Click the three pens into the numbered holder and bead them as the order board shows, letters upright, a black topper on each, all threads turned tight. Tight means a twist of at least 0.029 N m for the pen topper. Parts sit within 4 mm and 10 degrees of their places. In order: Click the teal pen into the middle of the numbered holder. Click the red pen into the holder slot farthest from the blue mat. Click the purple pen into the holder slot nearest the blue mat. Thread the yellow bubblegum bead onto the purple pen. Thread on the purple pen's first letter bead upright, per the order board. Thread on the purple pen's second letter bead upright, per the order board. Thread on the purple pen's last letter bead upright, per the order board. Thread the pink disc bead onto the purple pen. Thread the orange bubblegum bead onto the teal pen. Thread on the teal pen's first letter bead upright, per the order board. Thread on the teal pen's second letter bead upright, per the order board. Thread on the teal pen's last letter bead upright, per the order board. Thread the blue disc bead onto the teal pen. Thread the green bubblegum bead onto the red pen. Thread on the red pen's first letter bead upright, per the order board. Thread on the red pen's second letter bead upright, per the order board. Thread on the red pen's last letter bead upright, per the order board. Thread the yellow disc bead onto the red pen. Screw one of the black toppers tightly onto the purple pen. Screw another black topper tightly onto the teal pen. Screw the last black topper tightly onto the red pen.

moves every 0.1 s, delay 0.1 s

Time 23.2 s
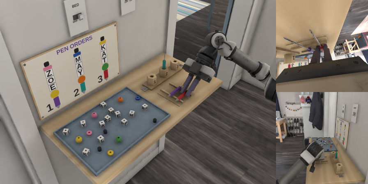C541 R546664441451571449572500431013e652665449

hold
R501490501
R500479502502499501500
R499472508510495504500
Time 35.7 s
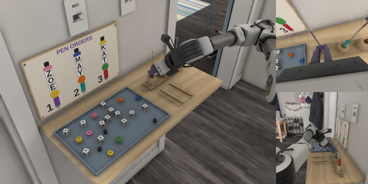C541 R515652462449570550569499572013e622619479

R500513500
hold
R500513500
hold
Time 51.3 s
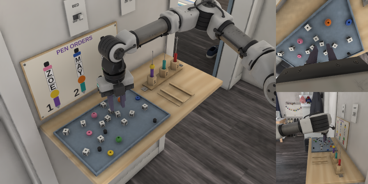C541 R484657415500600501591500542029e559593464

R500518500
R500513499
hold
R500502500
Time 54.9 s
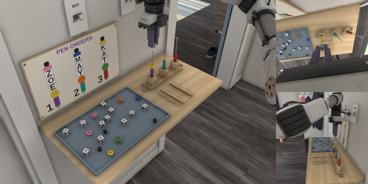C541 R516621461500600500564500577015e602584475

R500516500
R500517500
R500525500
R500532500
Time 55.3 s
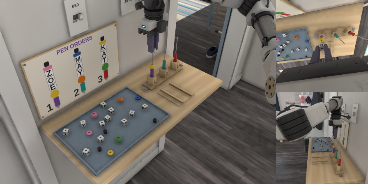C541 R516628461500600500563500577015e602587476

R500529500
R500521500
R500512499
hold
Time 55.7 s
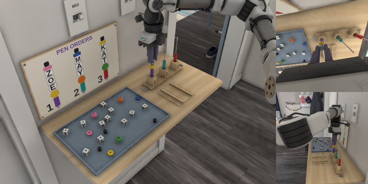C541 R516639461500600500563500577015e603593478

R500500500
hold
R500500500500500500514
hold
hold
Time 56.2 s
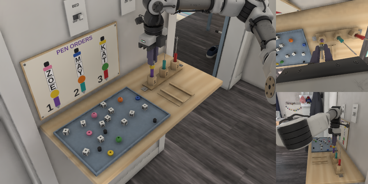C541 R516641461500600500563500577015e603594478

hold
hold
hold
R500491500
R500481500
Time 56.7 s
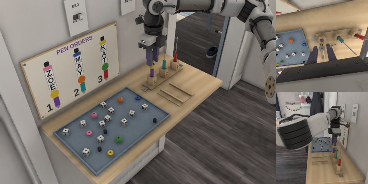C541 R516641461500600500563500577029e603594478

R500468500
R499460499
R495461495500501500500
R490469490
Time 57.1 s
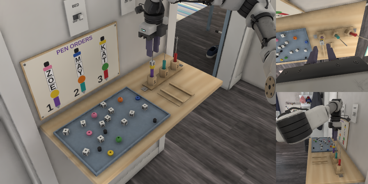C541 R515628461500600500563500577029e602587476

R482489481500502500500
R474508473500503500500
R468522467500504500500
R466530464500504500500
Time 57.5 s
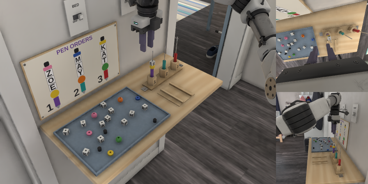C541 R508622453500600500566500575029e593583474

R466534464500504500500
R467535465500504501500
R467535465500504501500
R468535465500504501500
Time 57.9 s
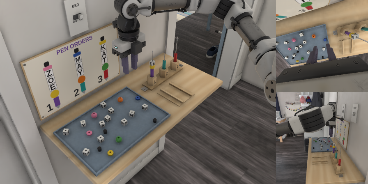C541 R493636437500600500570499571029e576587470

R470532468500503501500
R474528473500503500500
R482520481
R488513488500501501500
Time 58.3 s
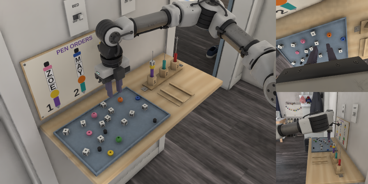C541 R480650423501600500574499567029e560593464

R494506494
hold
hold
hold
hold
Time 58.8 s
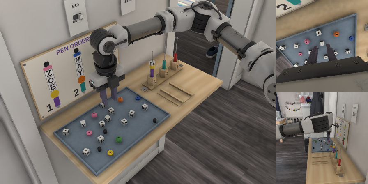C541 R477653420500600500575500567029e556595462

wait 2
R500506500
R500513500
R500520500
R501522500500499500500
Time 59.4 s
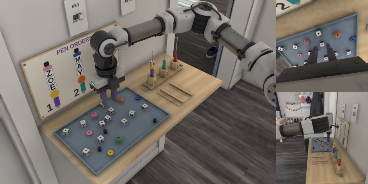C541 R477656420500600501575500567029e556596462

R501519499
R500513500
R500506500
hold
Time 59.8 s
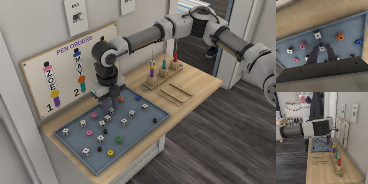C541 R477664420500600501574500567029e556600463

hold
R500500500500500500471
hold
hold
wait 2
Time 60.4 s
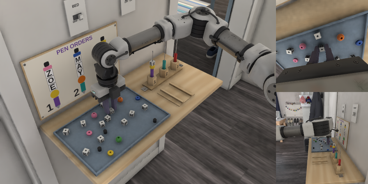C541 R477664420500600501574500567016e556600463

hold
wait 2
R500490501
R502479503
R510469510500499500500
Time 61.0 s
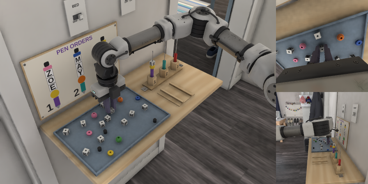C541 R477663420500600501574500567015e556599463

R518462520500498500500
R526459529500497500500
R531460534500496499500
R534462537500496499500
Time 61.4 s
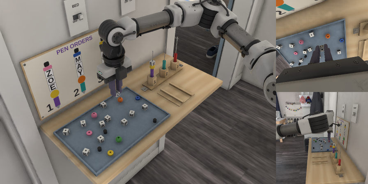C541 R484647428499600501572500569015e566592467

R535464539500496499500
R537467540500496499500
R538470541500496499500
R535475539500496500500
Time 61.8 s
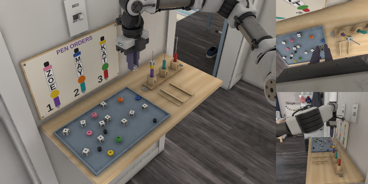C541 R500631445500600501568500574015e584586473

R531480534500497500500e536494503
R523486525500498499500
R515491517
R507496508500499499500
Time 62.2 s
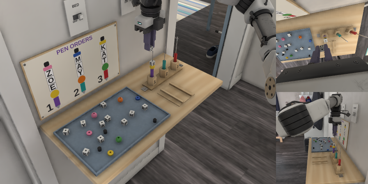C541 R513622459499600500564500577015e600584475

R502499503
hold
hold
hold
hold
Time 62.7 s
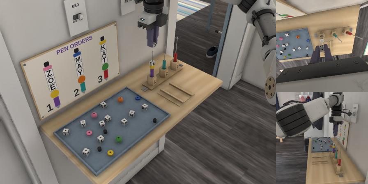C541 R515621462500600500564500577015e601583475

hold
R500506499
R500511499
R500513500
R500514500
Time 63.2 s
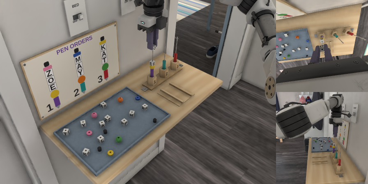C541 R515624461500600500564500577015e601585475

R500519500
R500524500
R500523500
R500517499
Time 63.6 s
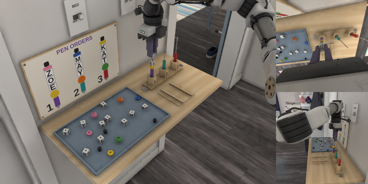C541 R515633461501600500564499577015e602589476

R500509500
R500503500
hold
hold
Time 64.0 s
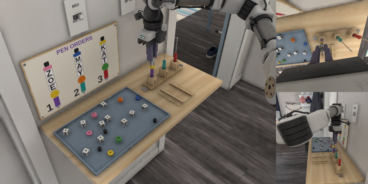C541 R515637461500600500564500577015e602591477

R500500500500500500514
hold
hold
hold
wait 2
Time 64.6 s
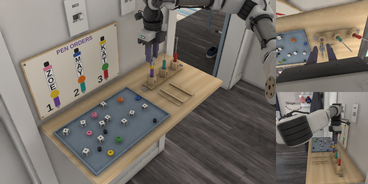C541 R515637461500600500564500577029e602591477

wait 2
R500490500
R500479500
R498467498500502500500
R495461494500505500500
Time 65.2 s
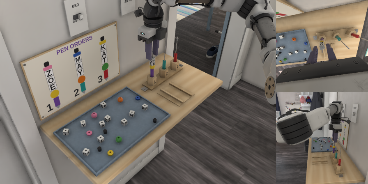C541 R515632461500600500564500577029e602589476

R489470485500512500500
R482487476500520500500
R475507468500528500500
R470521462500533500500
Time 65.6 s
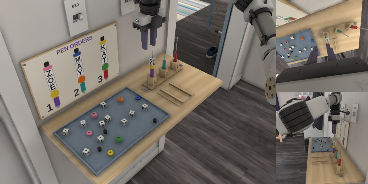C541 R510620455500600500577500564029e596581473

R468529458500536500500e462503493
R467531457500537500500e458510493
R467533457500538501500e458507489
R468534457500538501500e459504485
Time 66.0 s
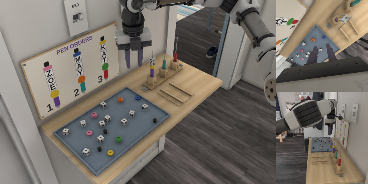C541 R497631437501600500599499517029e580581470

R469533458500537501500
R469532460500536501500
R473528466500531500500
R479522473500525500500
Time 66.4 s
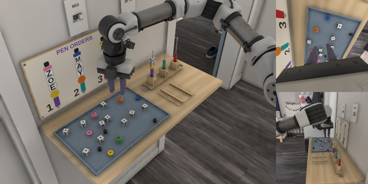C541 R483646419500600501592500462029e562583462

R485515481500518501500
R490510488500511501500
R495505494500506501500
hold
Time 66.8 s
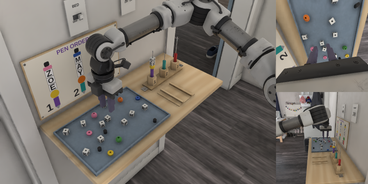C541 R476653410500600501578500437029e552585456

hold
hold
hold
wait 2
R500507500
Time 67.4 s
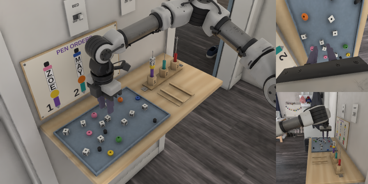C541 R475653409499600501577501436029e552585455

R500514500
R500519500
R500522501
R500519501
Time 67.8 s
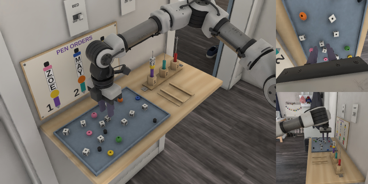C541 R475658409500600501577501436029e551587456

R500512500
R500506500
hold
hold
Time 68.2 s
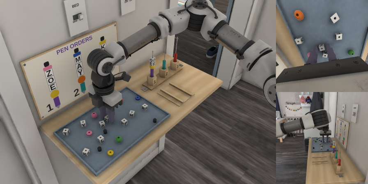C541 R475664409500600501577501436029e551590456

R500500500500500500471
hold
hold
hold
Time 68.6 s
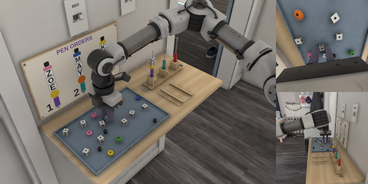C541 R475664410500600501577501436016e551590456

hold
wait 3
R501490500
R502480503500498500500
R508473511500491500500
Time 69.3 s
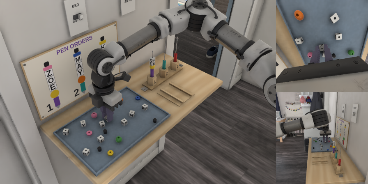C541 R475663409500600501577501436015e551589456

R516470520500482500500
R525469531500472500500
R530470539500466499500
R533470542500463499500
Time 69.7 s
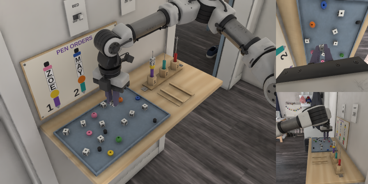C541 R482650418499600501591501458015e561584462

R534470543500461499500
R534470544500461499500
R534471544500461499500
R534472543500462499500
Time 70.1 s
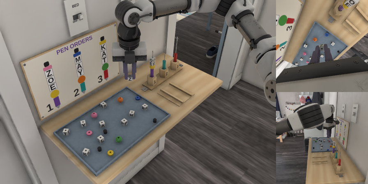C541 R497637437499600501599501514015e580583471

R533473542500463499500
R529477537500468500500
R523482529501474500500
R515487521501482499500
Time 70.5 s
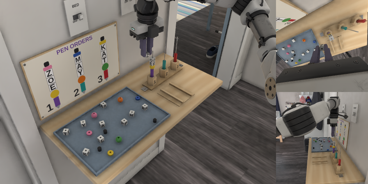C541 R511625455499600500577501563015e597585475

R509492513500489499500
R504497506
R502499502500498500500
hold
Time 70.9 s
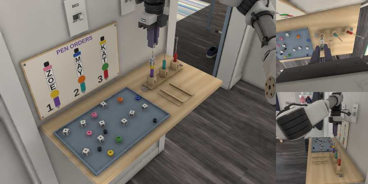C541 R515621461500600500564500577015e601586476

hold
hold
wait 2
R499507499
R499513499
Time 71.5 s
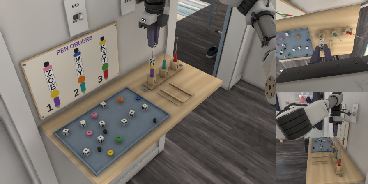C541 R516621461499600500563500577015e601586476

R500516500
R500516500
R500518500
R500518500
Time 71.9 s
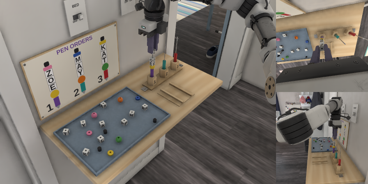C541 R515628461500600500563500577015e602589477

R500512500
hold
hold
R500500500500500500514
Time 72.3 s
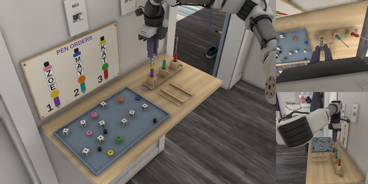C541 R515633461500600501563500577015e602592477

hold
hold
hold
hold
hold
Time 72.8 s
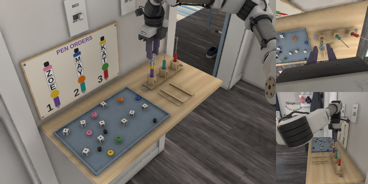C541 R515633461500600501563500577029e602592477

R500490500
R499479498
R493471491
R486471483500501500500
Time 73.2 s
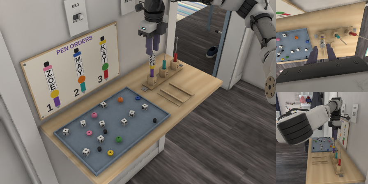C541 R514625459499600500563500577029e600588476

R476488471
R468508461500502499500
R464521455
R462526453500501500500e456502489
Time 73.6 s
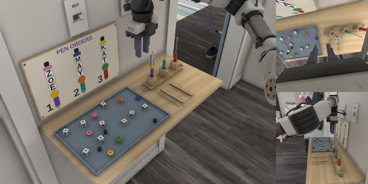C541 R503624446500600500565499576029e589585474

R462527453500501501500
R462527453500502501500
R462528453
R462529453500502500500
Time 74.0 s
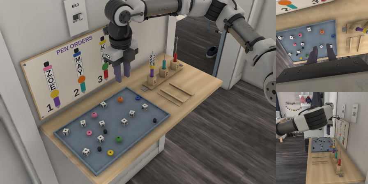C541 R487636425500600501567499575029e569587467

R462529453
R463528454500501501500
R465526457499501501500
R469523461499501501500
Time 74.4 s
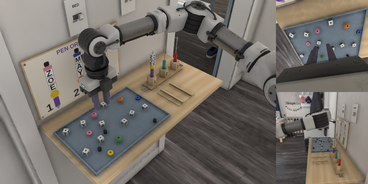C541 R471648405501600501568499573029e548592455

R477517471500501501500
R485511482
R492505493
hold
